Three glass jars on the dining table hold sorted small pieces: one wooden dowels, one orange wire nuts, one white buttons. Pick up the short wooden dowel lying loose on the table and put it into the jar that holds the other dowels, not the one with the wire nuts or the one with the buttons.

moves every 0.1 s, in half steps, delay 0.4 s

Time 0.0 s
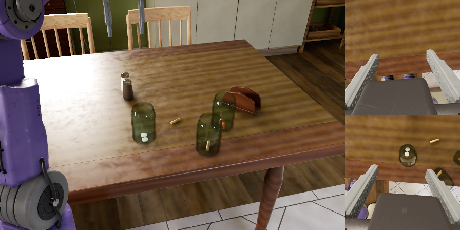C534 R465588479500600500597500525080e431540383 L376595465500600500597500525080e346542367

hold
R508512501500506500500
R519530507498514500493
R531550512498524500500
R541566515498532500484
R547574517498536502500
R547576517498536502490
R547576517496538500500
R547574517496538500490
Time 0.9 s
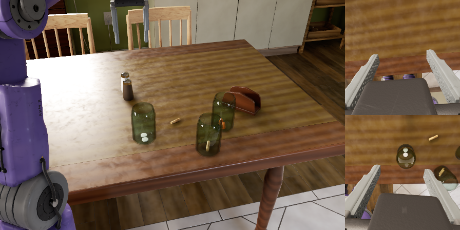C534 R471598481500600499600501509064e432541386 L376595465500600500597500525080e346542367

R548574519498536500500
R548576519498536500490
R547576517496536500500
R545578517496536500494
R543584517498536500500
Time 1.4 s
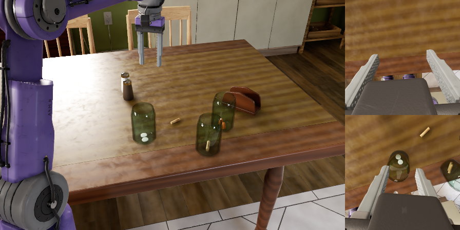C534 R483617486497600497597502477044e437544394 L376595465500600500597500525080e346542367

R541588515498536500500
R537592513498536500500
R533596514498534500500
R527594510498530500500
R519588507498526500500
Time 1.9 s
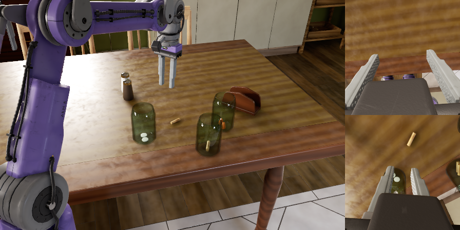C534 R496641490495600495582501443028e447554407 L376595465500600500597500525080e346542367

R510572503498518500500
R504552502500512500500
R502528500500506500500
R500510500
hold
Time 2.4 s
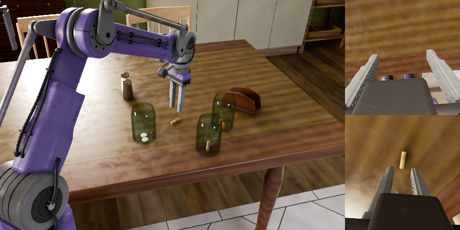C534 R502663493494600495565500424028e454562414 L376595465500600500597500525080e346542367

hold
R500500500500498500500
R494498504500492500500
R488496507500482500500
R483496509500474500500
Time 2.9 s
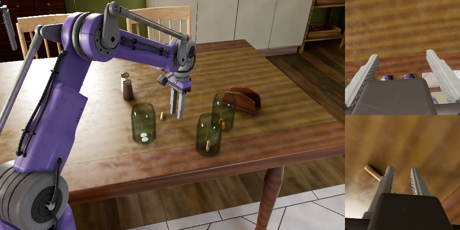C534 R502669493493600495563500422028e456565417 L376595465500600500597500525080e346542367

R479498512500468500500
R479500514500466500500
R479502512500466500500
R481502511500466500500
R481502511500466500500
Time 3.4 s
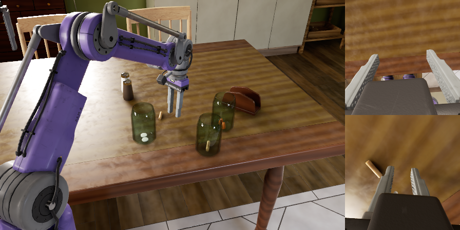C534 R499668495495600494576500435028e454565418 L376595465500600500597500525080e346542367

R483502511500468500500
R485502509500472500500
R487502509500476502500
R488502507500482500500
R494502502500490500500
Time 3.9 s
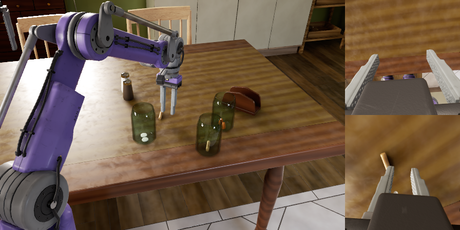C534 R494669498497600492591500459028e452566419 L376595465500600500597500525080e346542367

R498500500
hold
hold
R488508507500492500500
R479516512498484500500
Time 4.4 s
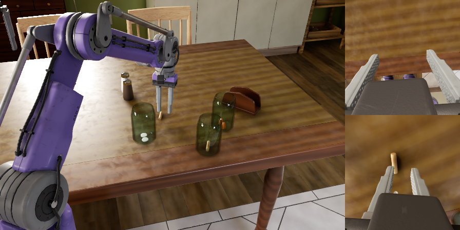C534 R491669499497600492597500475028e451566420 L376595465500600500597500525080e346542367

R483522509498486498500
R490522505
R496518500500498500500
R500514500
R500508500
hold
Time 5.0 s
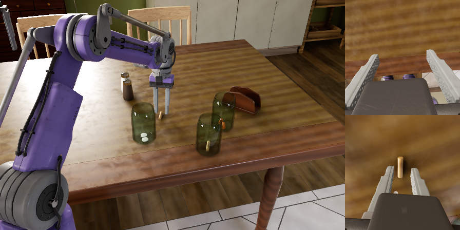C534 R488672501499600491599499483028e450568422 L376595465500600500597500525080e346542367

R500500498500500500480
hold
hold
hold
hold
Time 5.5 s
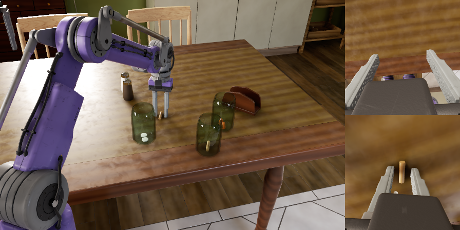C534 R488675501499600491599500483028e450569422 L376595465500600500597500525080e346542367

R500500500500500500497
hold
hold
hold
hold
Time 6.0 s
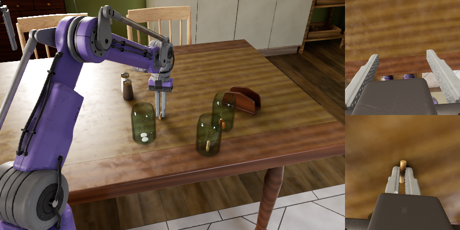C534 R488675501499600491599500483008e450569422 L376595465500600500597500525080e346542367

R512482499502500500500
R528460496
R545438487502500500500
R555424480502500500500
R562420469504500500500
R563422461504500500500
R563430451504500500500
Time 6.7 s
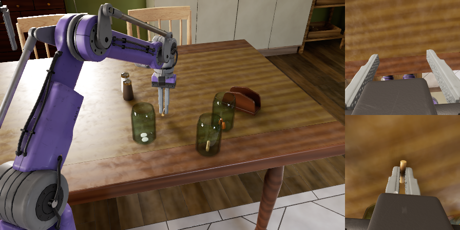C534 R494667500499600492599500483008e451566420 L376595465500600500597500525080e346542367

R560436441504500500500
R557446432504500500500
R554454424504500498500
R552464416504500498500
R547472410
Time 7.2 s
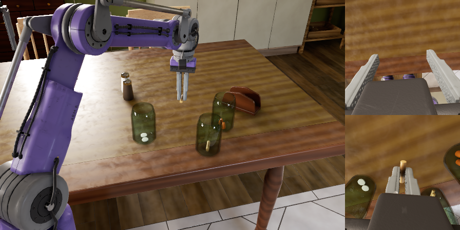C534 R510647488499600495599500484008e453557409 L376595465500600500597500525080e346542367

R541480411502500500500
R534488417504500500500
R527494430
R520498446
R510500471
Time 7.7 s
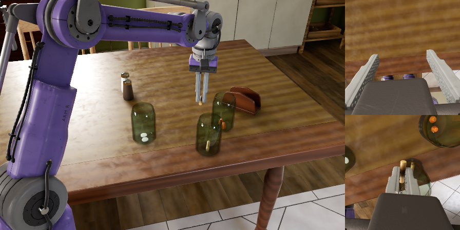C534 R522638468500600499599500484008e452550399 L376595465500600500597500525080e346542367

hold
R500500500
hold
R500502500
R500518500
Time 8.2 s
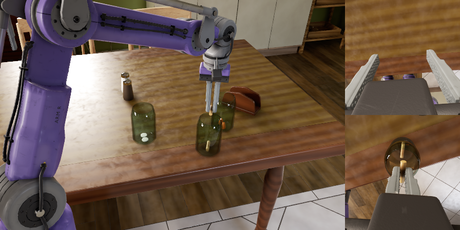C534 R528637454500600500599500484008e450546391 L376595465500600500597500525080e346542367

R500536500
R500558502
R500574502
R500582500
R500580500
R500570500
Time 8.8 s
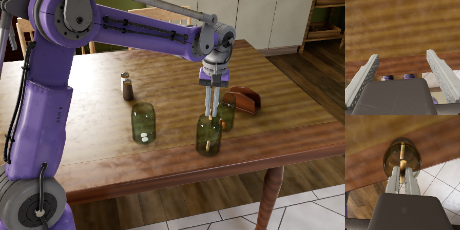C534 R528644454500600500599500483008e452547393 L376595465500600500597500525080e346542367

R500558500
R500540500
R500524500
R500512500
hold
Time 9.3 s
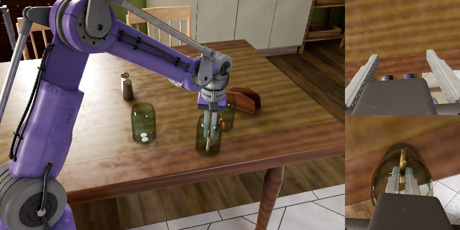C534 R528663454500600500599500484008e458551398 L376595465500600500597500525080e346542367

hold
hold
R500500500500500500506
hold
hold
hold
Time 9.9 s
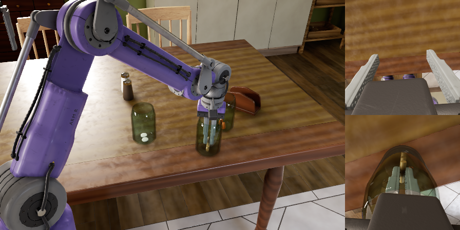C534 R528668454500600500599500484008e460554400 L376595465500600500597500525080e346542367

R500488500
R500470500
R500446498
R500420498
R500404500
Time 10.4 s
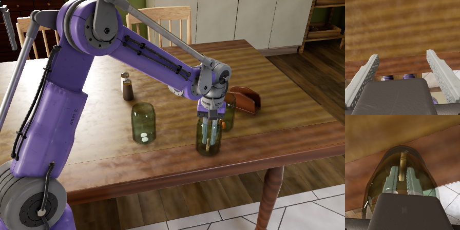C534 R528668454500600500599500484014e460554400 L376595465500600500597500525080e346542367

R500398500
R500402500
R500408500
R500422500500500498540
R500438500500500498540
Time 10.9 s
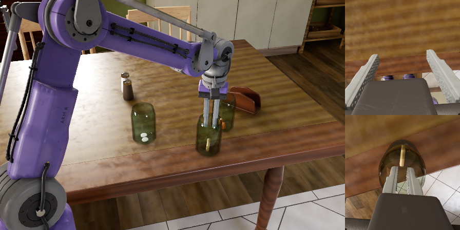C534 R528645454500600500599500483014e453547393 L376595465500600500597500525080e346542367

R500458500500500500540
R502482500500500500540
R502498500500500500540
R500500500500500500533
hold
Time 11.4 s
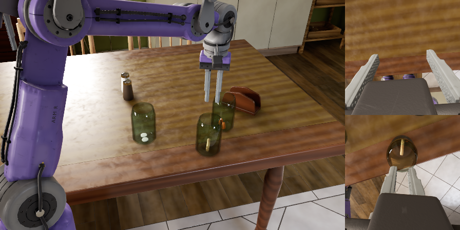C534 R528626454500600500599500484032e448544389 L376595465500600500597500525080e346542367

hold
hold
hold
hold
hold
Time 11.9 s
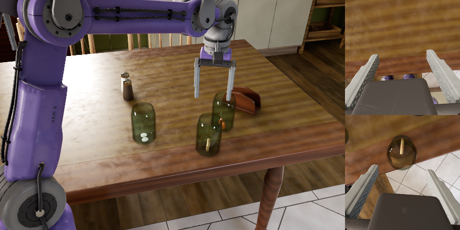C534 R528626454500600500599499484080e448544389 L376595465500600500597500525080e346542367

hold
hold
hold
hold
hold
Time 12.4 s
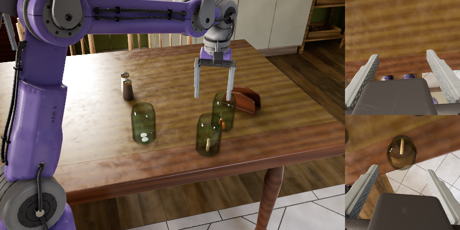C534 R528626454500600500599500484080e448544389 L376595465500600500597500525080e346542367

hold
hold
hold
hold
hold
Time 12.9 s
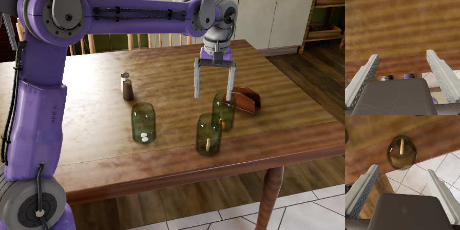C534 R528626454500600500599500484080e448544389 L376595465500600500597500525080e346542367

done
